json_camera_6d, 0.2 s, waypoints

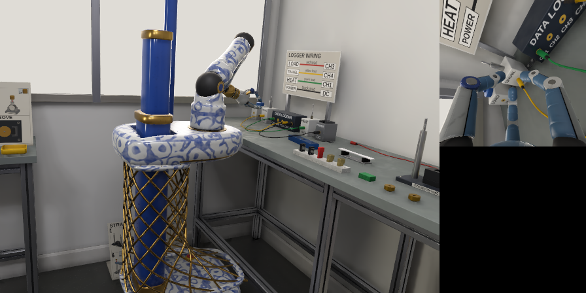R 214 -236 2033, 81 30 50, -38 92 6, 30, tips 0 -23 146, 20 12 147, -19 11 147. Base. Camera 1190, 7 -97 -23
{"arm": {"position": [0.214, -0.236, 2.033], "rotation": [0.442, 0.238, -0.865, -0.375, 0.925, 0.062], "gripper": 0.030, "thumb": [0.000, -0.023, 0.146], "index": [0.020, 0.012, 0.147], "middle": [-0.019, 0.011, 0.147]}, "base": [0.000, 0.000, 0.000]}

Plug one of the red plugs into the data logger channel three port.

{"arm": {"position": [0.214, -0.236, 2.033], "rotation": [0.443, 0.239, -0.864, -0.376, 0.925, 0.063], "gripper": 0.030, "thumb": [0.000, -0.023, 0.146], "index": [0.020, 0.012, 0.146], "middle": [-0.020, 0.011, 0.147]}, "base": [-0.001, -0.032, 0.000]}
